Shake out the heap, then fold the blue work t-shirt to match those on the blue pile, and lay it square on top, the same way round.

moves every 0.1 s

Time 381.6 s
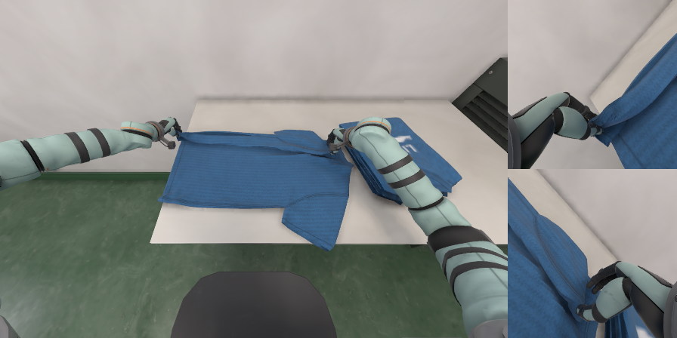C555 R577614357501600508503492600028t513519604i518560605m503560605e612591267 L430616374504594534488534407000t513465605i519456606m503462605e391552279 E500545

R497485512499500500500t500500501i500500501m500499500 L500499499
R495494520t499495501i500503501m500502501
R491498528498500500500
R488498534t500497500
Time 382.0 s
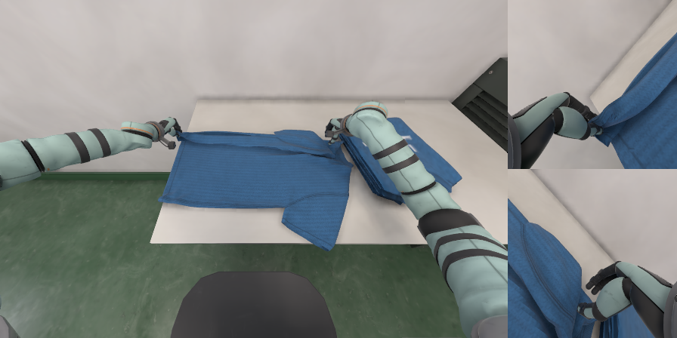C555 R575611366500600506503494600027t512520605i518559606m503559605e607588276 L430616374504594534488534407000t513465605i519456606m503462605e391552279 E500545

R486498537499501500500
R485498536499501500500
R485501532499500500500
R487506526498500500500
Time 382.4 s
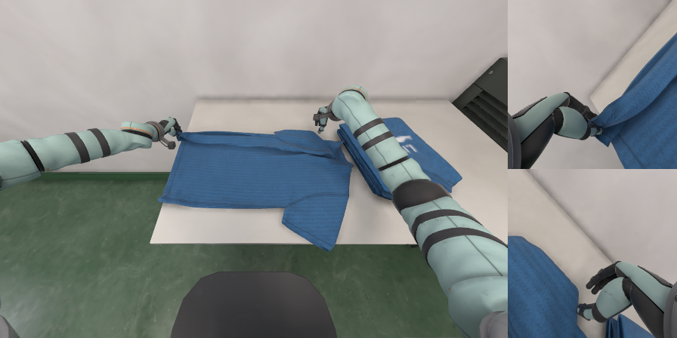C555 R569611380500600503504497600028t513519604i518559605m503560605e594581289 L430616374504594534488534407000t513465605i519456606m503462605e391552279 E500545

R490509518498500500500
R492510511499500500500
R496506505
hold
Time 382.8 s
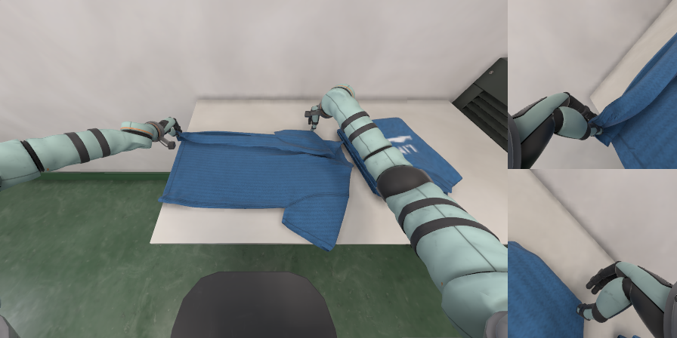C555 R565615388500600499504501600028t513519604i518559605m503560605e587578293 L430616374504594534488534407000t513465605i519456606m503462605e391552279 E500545

hold
hold
R499506500
R497513501
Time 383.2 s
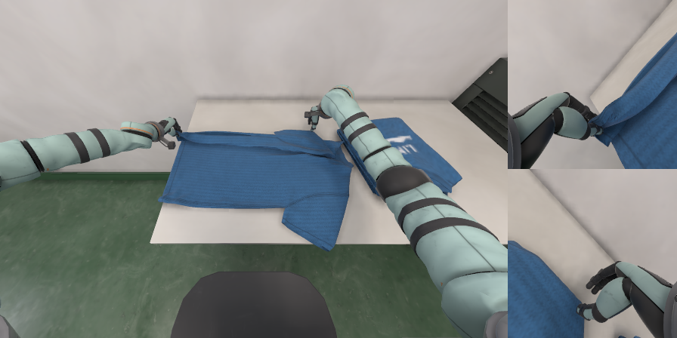C555 R565617388500600500504500600028t513519604i518559605m503560605e586578294 L430616374504594534488535407000t513465605i519456606m503462605e391552279 E500545

R497516501
R498514501
R499508499
hold
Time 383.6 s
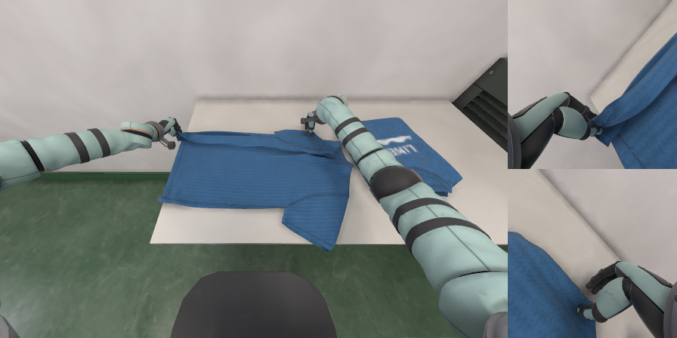C555 R564623389500600500504500600028t513519604i518559605m503560605e583579294 L430616374504594534488534407000t513465605i519456606m503462605e391552279 E500545

R500498498
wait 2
R500499499
hold
R500499498
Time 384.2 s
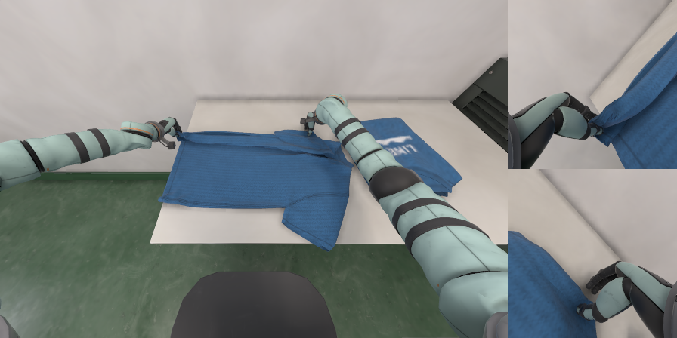C555 R563623389500600500504500600028t513519604i518559605m503560605e583579294 L430616374504594534488534407000t513465605i519456606m503462605e391552279 E500545

hold
R501499498
Rt500503500i500497500m500497500
Rt500505500i500494500m500495500
Rt500505500m500495500
Rt500505500i500494500m500495500
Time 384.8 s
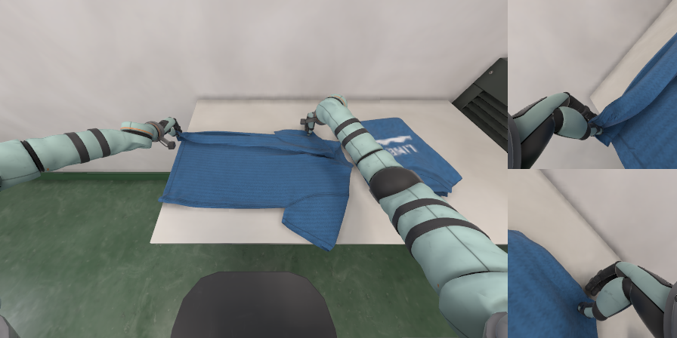C555 R564624389500600500504500600020t513523604i518554606m503556605e583579294 L430616374504594534488534407000t513465605i519456606m503462605e391552279 E500545

Rt500504500i500494500m500495500
R500499499t500504500i500494500m500495500
Rt500505500i500494500m500494500
Rt500505500i500494500m500494500
